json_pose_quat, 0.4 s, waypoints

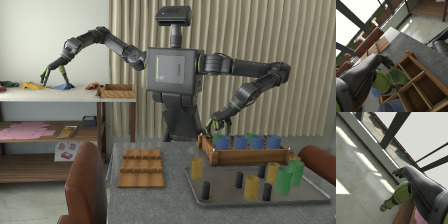R 354 -524 1008, 0 0 -100, 78 -63 0, 96, tips 15 -12 123, 21 106 124, 4 106 125, -13 107 122, -28 104 102. L 288 317 848, -2 0 -100, -36 93 1, 58, tips 15 -9 124, 24 -83 125, 6 -82 125, -10 -41 57, -22 -40 52. Base. Camera 1437 520 1219, -91 -35 -24, -37 93 4
{"right": {"position": [0.354, -0.524, 1.008], "rotation": [0.001, 0.902, 0.433, 0.001], "gripper": 0.096, "thumb": [0.015, -0.012, 0.123], "index": [0.021, 0.106, 0.124], "middle": [0.004, 0.106, 0.125], "ring": [-0.013, 0.107, 0.122], "little": [-0.028, 0.104, 0.102]}, "left": {"position": [0.288, 0.317, 0.848], "rotation": [0.008, 0.183, -0.983, -0.001], "gripper": 0.058, "thumb": [0.015, -0.009, 0.124], "index": [0.024, -0.083, 0.125], "middle": [0.006, -0.082, 0.125], "ring": [-0.010, -0.041, 0.057], "little": [-0.022, -0.040, 0.052]}, "base": [0.000, 0.000, 0.000]}

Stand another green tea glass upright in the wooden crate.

{"left": {"position": [0.308, 0.357, 0.883], "rotation": [0.006, 0.266, -0.964, -0.001], "gripper": 0.062, "thumb": [0.015, -0.008, 0.124], "index": [0.024, -0.085, 0.125], "middle": [0.006, -0.085, 0.125], "ring": [-0.010, -0.040, 0.063], "little": [-0.021, -0.039, 0.057]}}
